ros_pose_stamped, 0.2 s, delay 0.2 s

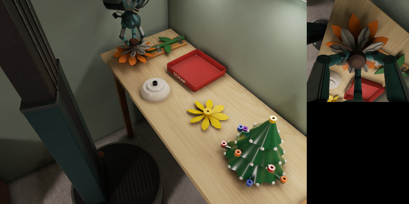R 245 389 115, 0 0 -100, 95 30 0, 46, tips 0 -32 152, 26 15 152, -27 16 152. Base. Camera 138 -679 805, 11 67 -73, 97 -23 -6
pose: {position: {x: 0.2453, y: 0.3893, z: 0.1146}, orientation: {x: 0.590, y: 0.807, z: 0.002, w: 0.001}}
gripper: {position: 0.0456}
thumb: {thumb_x: 0.0000, thumb_y: -0.0324, thumb_z: 0.1522}
index: {index_x: 0.0258, index_y: 0.0149, index_z: 0.1519}
middle: {middle_x: -0.0269, middle_y: 0.0155, middle_z: 0.1523}
base: {forward: 0.0000, left: 0.0000, turn_left: 0.000}

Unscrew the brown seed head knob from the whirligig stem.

pose: {position: {x: 0.2456, y: 0.3879, z: 0.1149}, orientation: {x: 0.857, y: 0.515, z: 0.001, w: 0.003}}
gripper: {position: 0.0513}
thumb: {thumb_x: 0.0000, thumb_y: -0.0344, thumb_z: 0.1513}
index: {index_x: 0.0288, index_y: 0.0169, index_z: 0.1519}
middle: {middle_x: -0.0299, middle_y: 0.0166, middle_z: 0.1523}
